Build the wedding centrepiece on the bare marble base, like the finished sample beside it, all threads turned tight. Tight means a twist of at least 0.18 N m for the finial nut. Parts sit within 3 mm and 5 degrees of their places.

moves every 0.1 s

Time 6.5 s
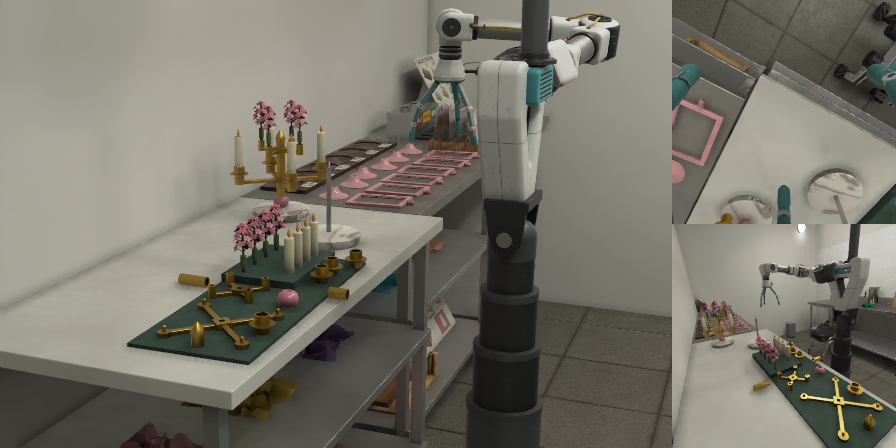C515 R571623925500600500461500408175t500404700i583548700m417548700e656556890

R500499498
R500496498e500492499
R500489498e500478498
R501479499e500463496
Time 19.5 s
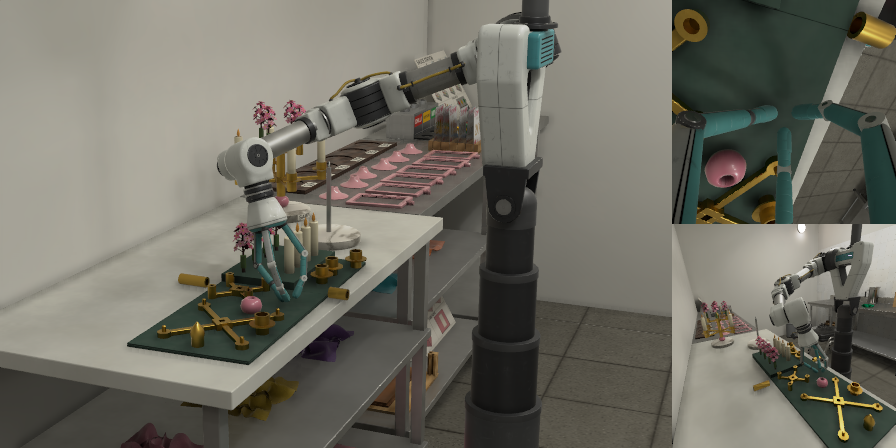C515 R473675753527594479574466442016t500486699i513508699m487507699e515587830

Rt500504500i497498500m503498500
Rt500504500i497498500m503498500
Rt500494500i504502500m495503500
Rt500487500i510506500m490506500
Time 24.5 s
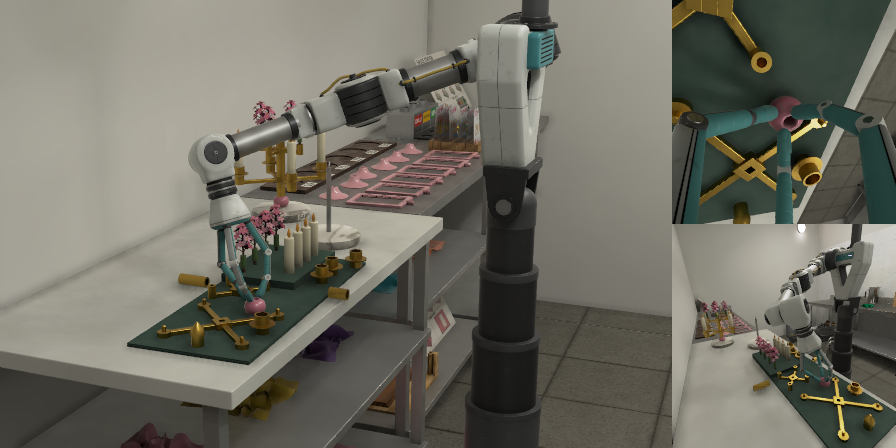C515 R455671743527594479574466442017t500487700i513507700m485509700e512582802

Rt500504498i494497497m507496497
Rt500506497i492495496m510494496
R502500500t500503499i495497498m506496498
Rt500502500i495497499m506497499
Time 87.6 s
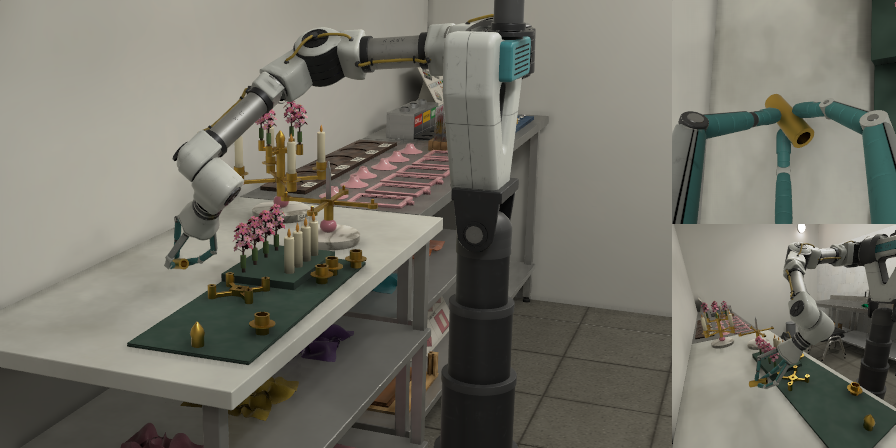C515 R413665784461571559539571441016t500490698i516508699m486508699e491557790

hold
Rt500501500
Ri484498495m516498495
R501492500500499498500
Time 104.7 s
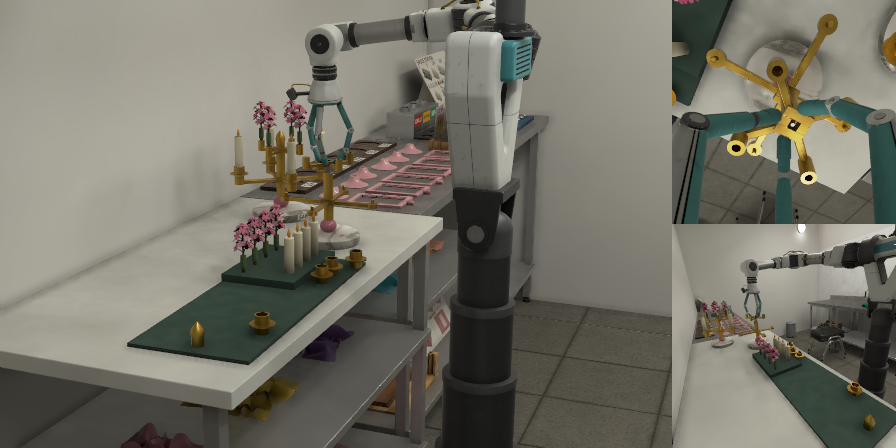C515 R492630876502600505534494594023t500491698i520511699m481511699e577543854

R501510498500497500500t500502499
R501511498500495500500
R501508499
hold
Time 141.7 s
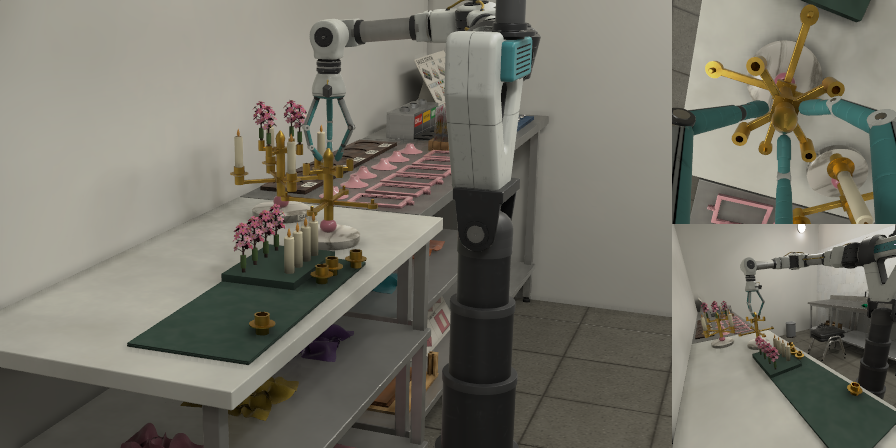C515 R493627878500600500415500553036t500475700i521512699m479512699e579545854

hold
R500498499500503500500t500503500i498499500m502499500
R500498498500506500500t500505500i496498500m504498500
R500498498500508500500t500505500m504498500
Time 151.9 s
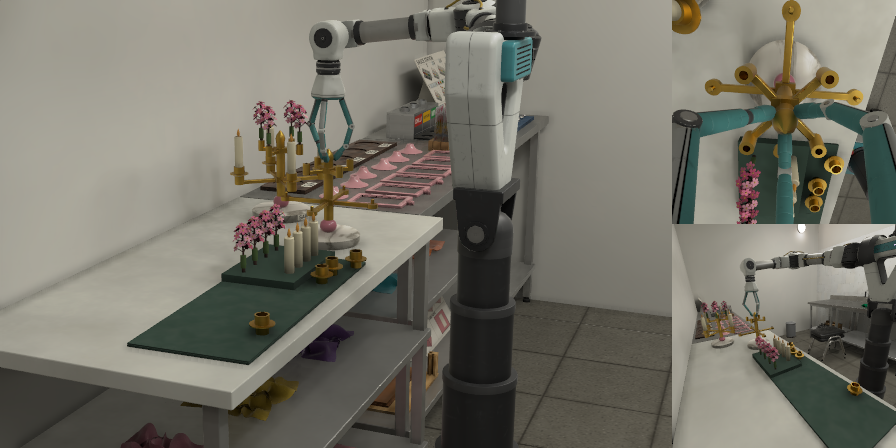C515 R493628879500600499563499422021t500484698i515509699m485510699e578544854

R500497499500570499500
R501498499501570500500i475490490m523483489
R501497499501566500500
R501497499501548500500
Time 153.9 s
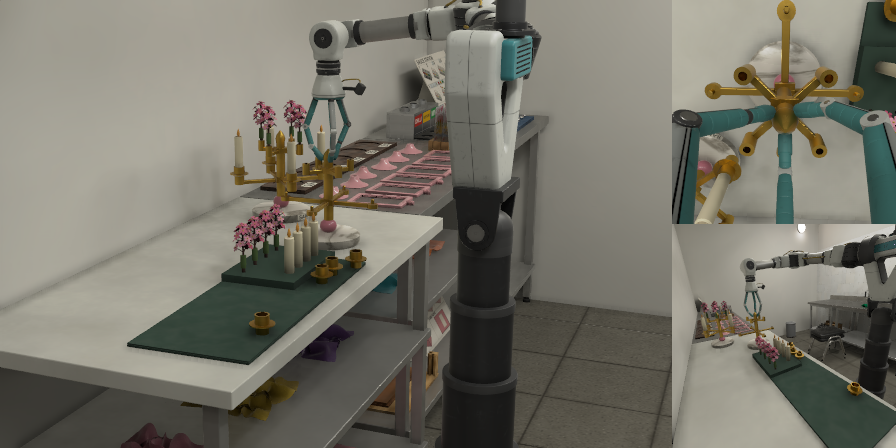C515 R493628879500600499425500434021t500484698i516508699m486509699e578543854

R500497499501520500500t500522492i463489484m530476484
R500497499501532500500i463489483m530476483
R501497499500539500500i463489483m531477483e498499500
R501497499500534500500
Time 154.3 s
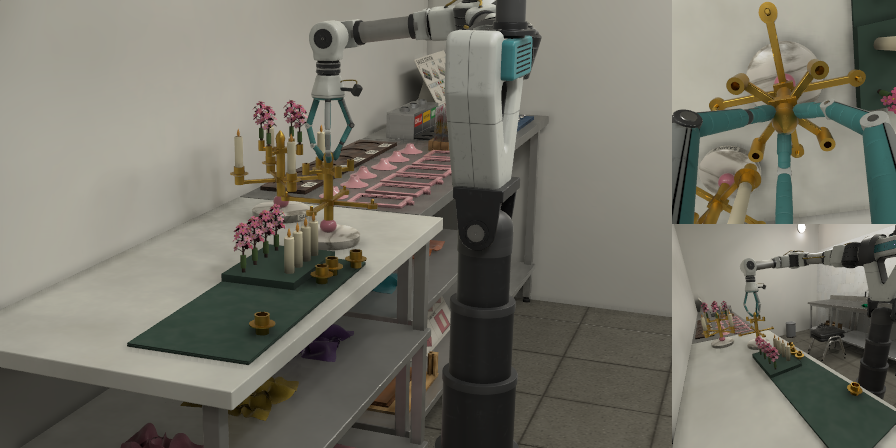C515 R493628878500600500409500458021t500484698i515508699m485509699e578543854

R500497499500522500500
hold
hold
hold
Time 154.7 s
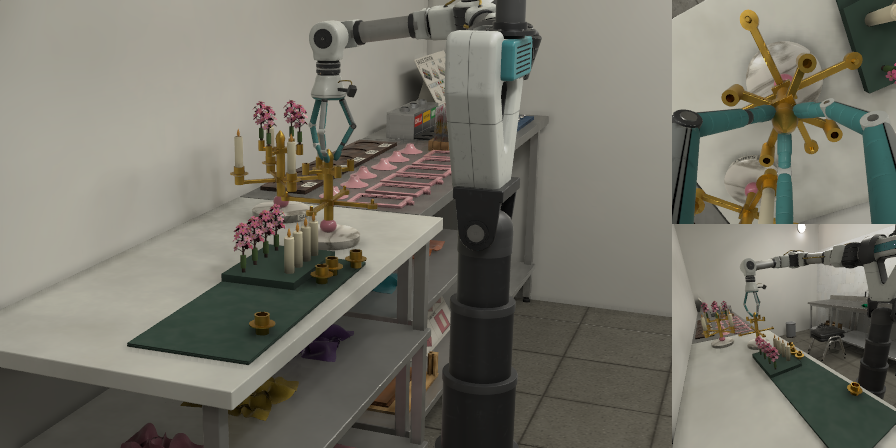C515 R493628878500600499403500476021t500484698i515508699m486509699e578542854

hold
Rt500517494i472490489m523482489
Rt500506498i490497497m508494497
Rt500499500i500501500m499500500
Rt500499500i500501500m499500500
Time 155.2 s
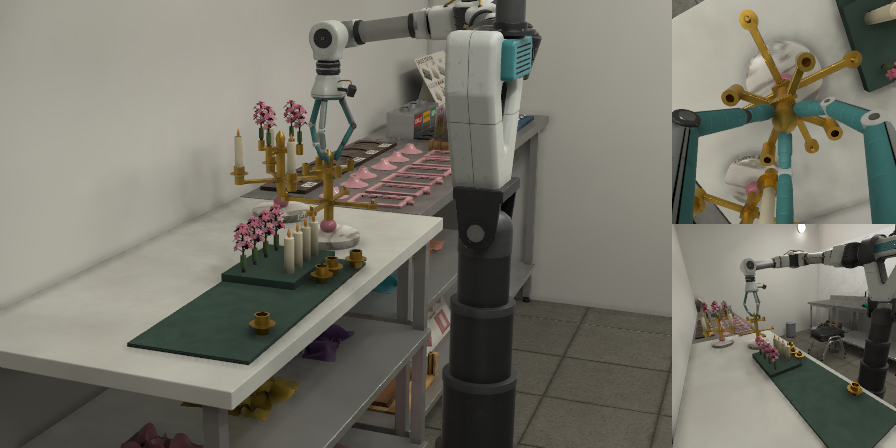C515 R493628879500600499403500476023t500482698i518508699m485510699e578542854

Rt500499500i500502500m498500500
Rt500499500i500502500m498501500
R501498498t500495500i504503500m495503500
Rt500489500i508505499m492504500
Rt500492501i506504500
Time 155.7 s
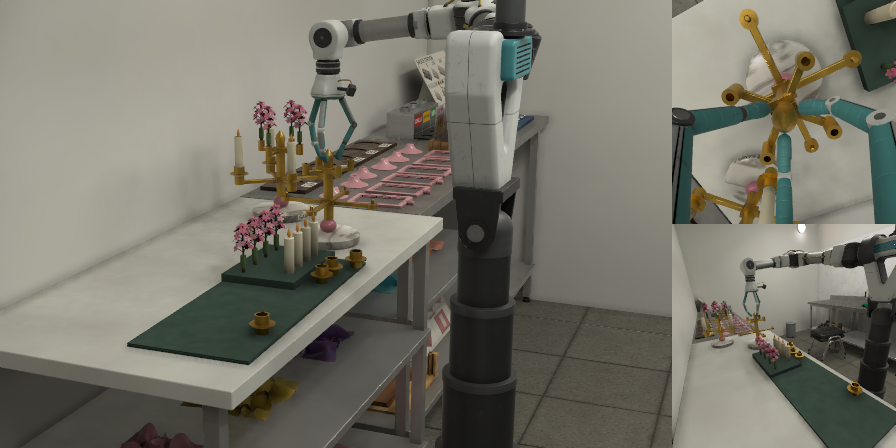C515 R493627879500600500403500476037t500475699i523512699m479513699e578542854

hold
hold
Rm499501500
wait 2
R501498498500503500500t500505500i496498500m503498500
R501498498500506500500
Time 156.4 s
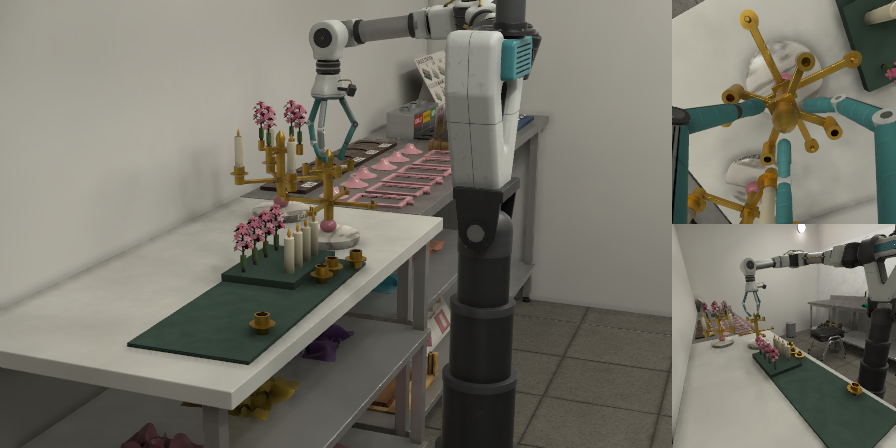C515 R493628879500600500403500477043t500473700i525514699m476514699e578542853

R501498498500508500500t500503500m503498500
R501499498501505500500t500506498i493496498m507496498
R501499499501487501500t500499500i499500500m501499500
R501499499500467501500t500498501
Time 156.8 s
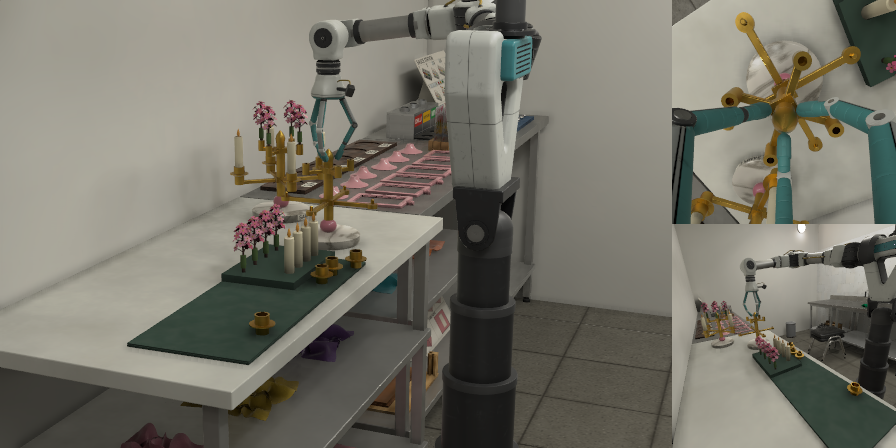C515 R493628879500600500402500480030t500478698i519511698m481511698e578542854

R501498499500452500500
R500498499500446500500m499501501e496500500
R500498499500443500500
R500498498500443500500
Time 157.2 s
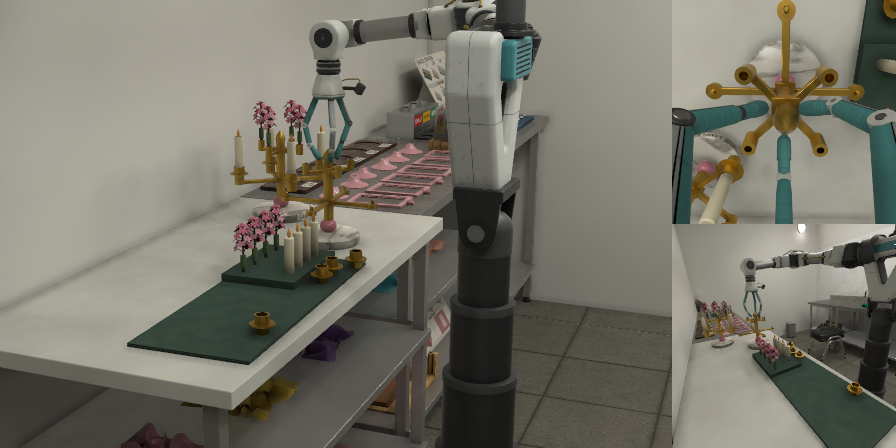C515 R493627879500600500429500430036t500475700i521512699m479512700e578542854

R501498498500442500500
R500498498500442500500
R500499498500442501500
R500498498500444501500e499500500
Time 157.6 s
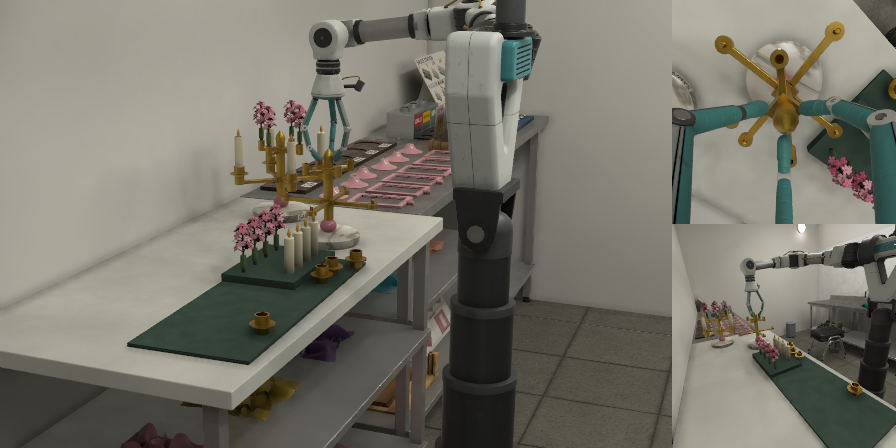C515 R493627879500600499488499401036t500475700i521512699m479512700e578543854

R501498499500453500500
R501497499500465500500
R500497499500479500500
hold
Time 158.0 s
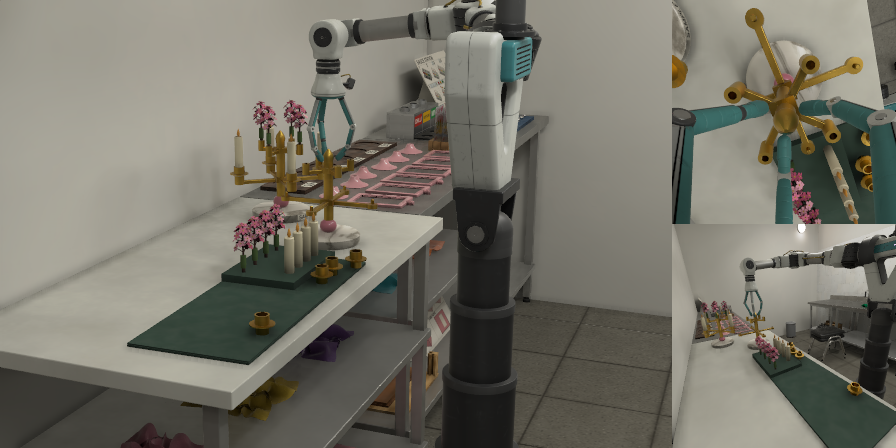C515 R493627879500600499532499405036t500475700i521512699m479512700e578543853

hold
hold
hold
R501499498500503500500t500504500i498499501m503498500
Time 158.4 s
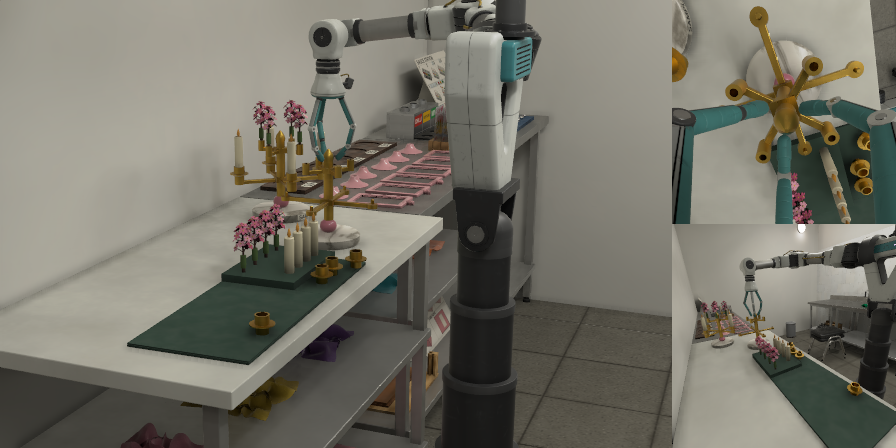C515 R493627879500600499535499406036t500476700i521512699m479512700e578543854

R501499498500505500500t500506500i494496501m507495500
R501499498500507500500t500506500i491495500m505497500
R501498498500508500500t500506500i495497500m501500500
R501498498500510500500t500503499i495497498m505497498
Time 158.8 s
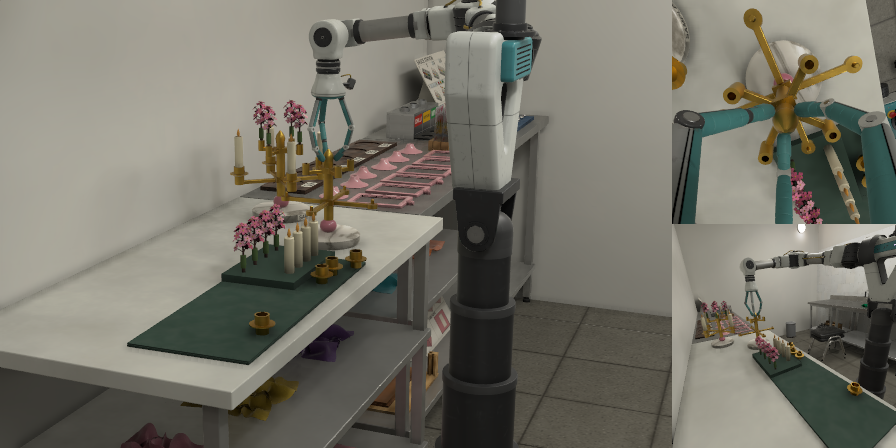C515 R493627879500600499528499404025t500483700i517509701m482510700e578543854

R500498498500511500500t500511496i484491494m517490494
R500498498500511500500t500520492i471485487m529483488
R500498498501512500500t500522491i468484485m530482486
R501498498501512500500t500518493i471487487m525483488
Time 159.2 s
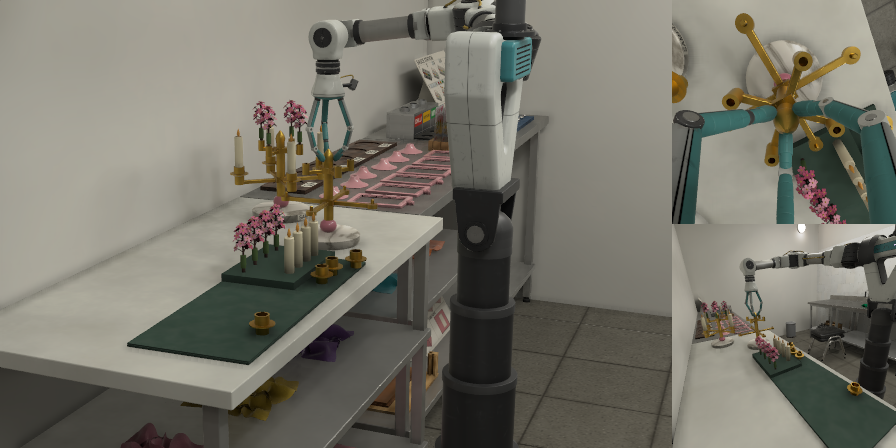C515 R493628879500600499517499401021t500485698i517507700m485511699e578543854

R501497498500512500500t500520492i467486485m528480486
R501497498500512500500t500523491i463485483m530478484
R501497498500512500500t500524490i462486482m531476483
R501497498500512500500i461487482m531475483
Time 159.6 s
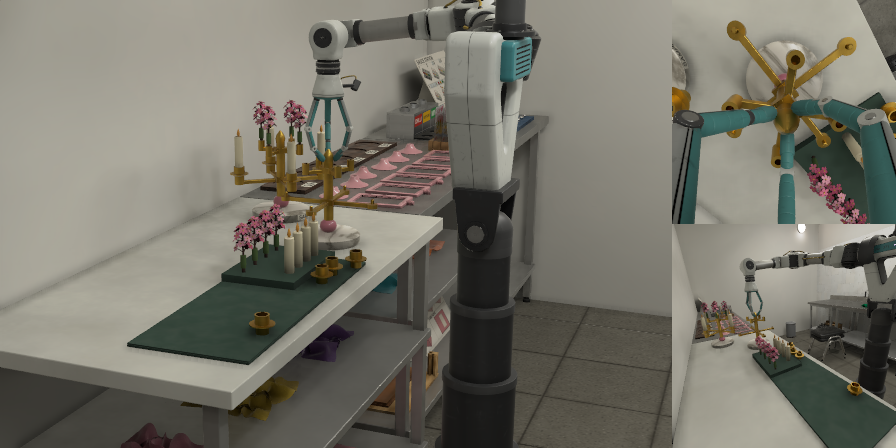C515 R493628879500600499503499400021t500486698i517505699m486512699e578543854

R501497498500511500500t500523491m530474483
R501497497500512500500
R501497497500512500500i460490482m529471483
R501497497500512500500
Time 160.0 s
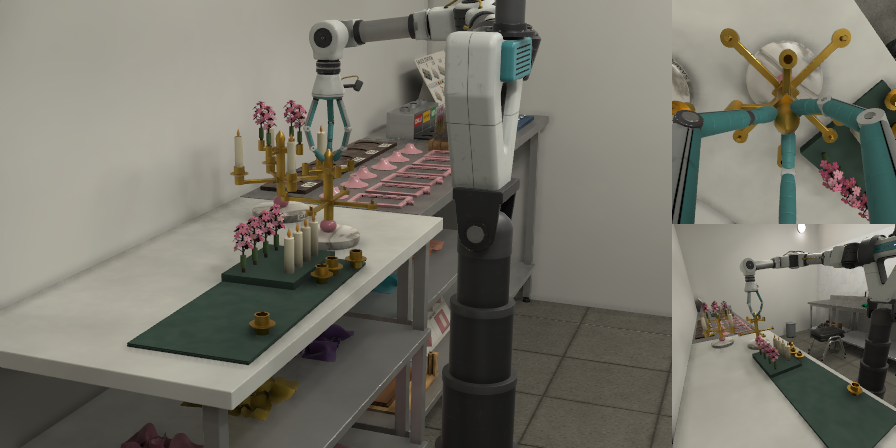C515 R493628879500600499488499401021t500486698i517504699m487513699e578543854

R501497498500512500500i458492482m528469483
R501497498500512500500
R501497497500512500500i458494482m527468483
hold
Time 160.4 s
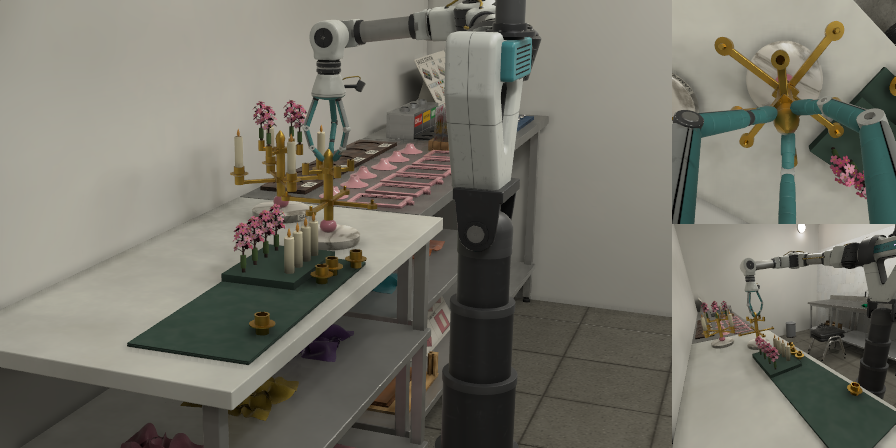C515 R493628879500600499477499403021t500486698i517504699m487513699e579543854

R500497498500505500500t501522492i457495482m527467482
hold
Rt501522492i457496482m527466482
hold
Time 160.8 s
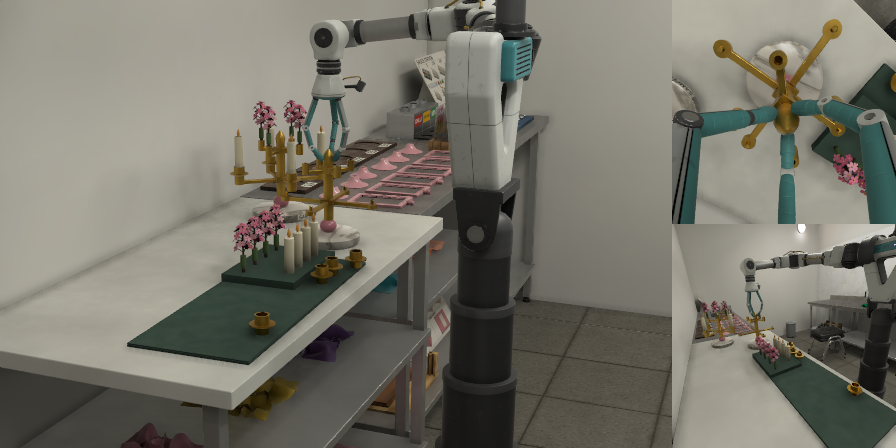C515 R493628879500600499473499404020t500486698i517505699m486512699e579543854

Rt501522492i456497482m526465482
R500497498t500511497i479494493m516485493
Rt500499500i500499500m501500500
Ri501500500m500501500
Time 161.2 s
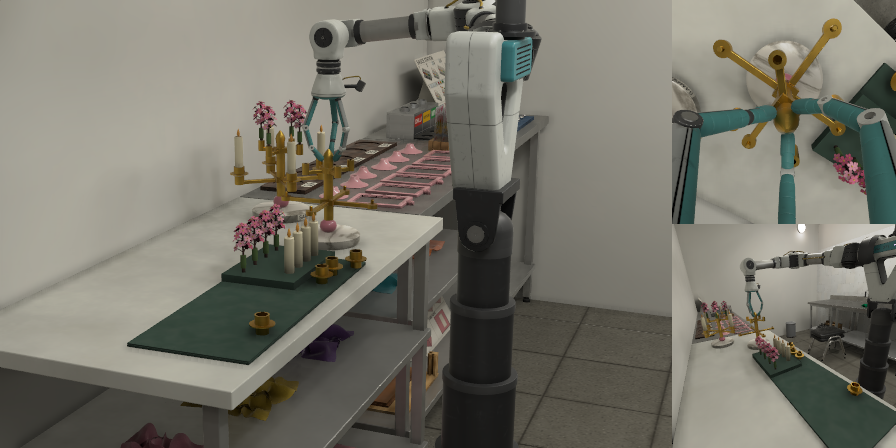C515 R493627879500600499473499404024t500484698i519505700m485513700e578543854

Rt500499500i500502500m499501500
Rt500499500i500502500m498501500
Rt500498499i501502499m498501499
Rt500490500i507507499m492502499
R501499498t500489501i507508499m492501500
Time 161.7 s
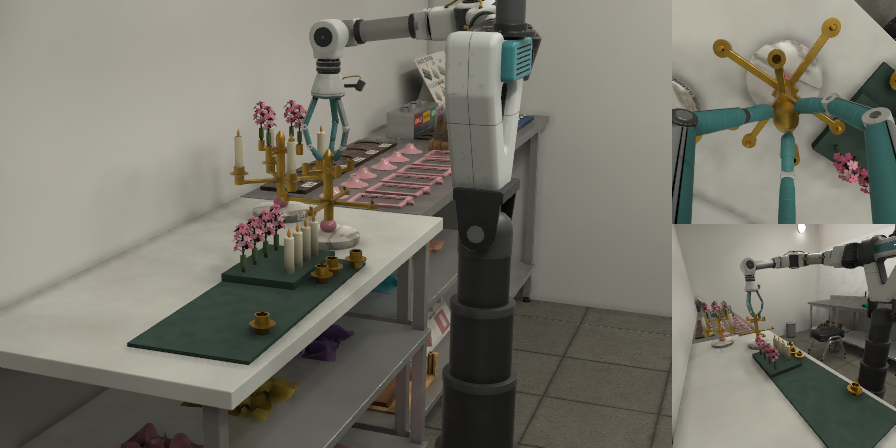C515 R493627879500600499473499404029t500481698i521507700m483515699e578543854

Ri504506500m494500500
Rt500497501
Rm499500500
Rm499500500
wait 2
R501487498t500497500i501501500m498501500
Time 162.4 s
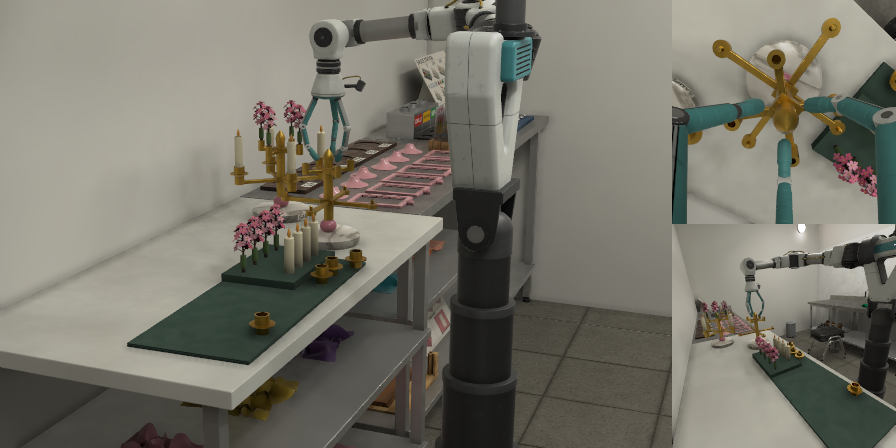C515 R493627879500600499473499404046t500471699i526515699m475515699e578543854

R501474497500498500500
R502463492500492500500e504490499
R504460485500486500500m499500500e506489499
R506468476500482500500e511492499
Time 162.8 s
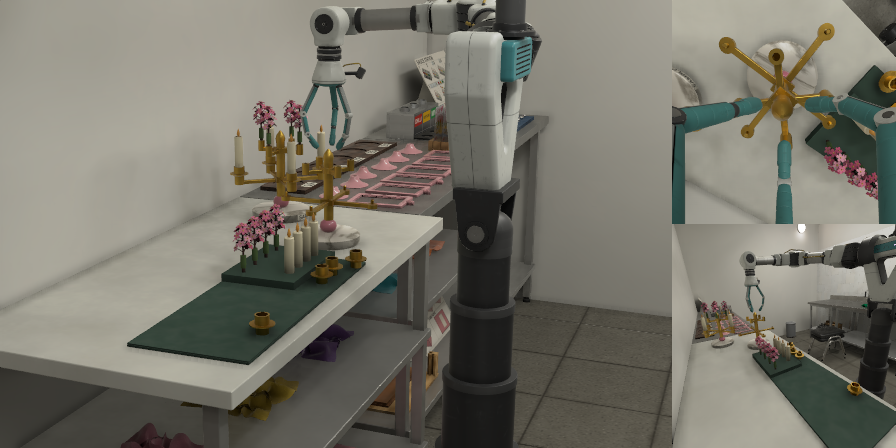C515 R494618877500600499480499402050t500468699i527515699m473516699e580540853

R509481467500479500500e515496499
R511496460500478500500e516503500
R512507455500477500500e518506500
R514517449500477500500
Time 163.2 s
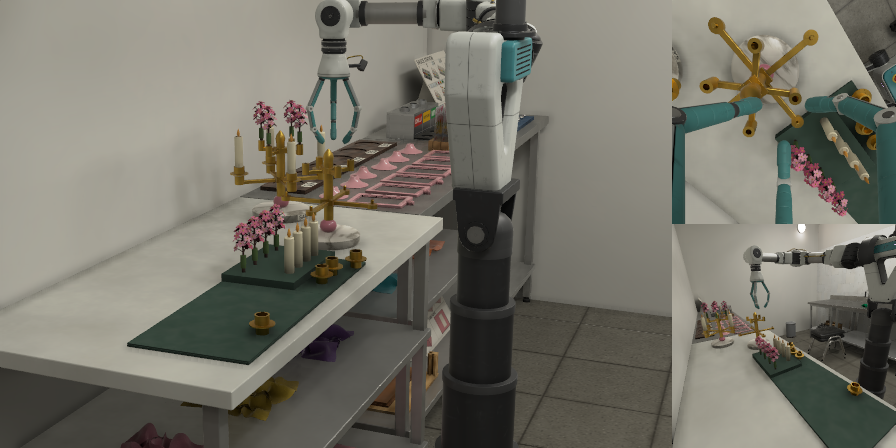C515 R497615866500600500504500400050t500468699i527515699m473516699e585540853

R515524445500477500500
R516529442500478500500
R516532441500478500500
R515535442500478500500
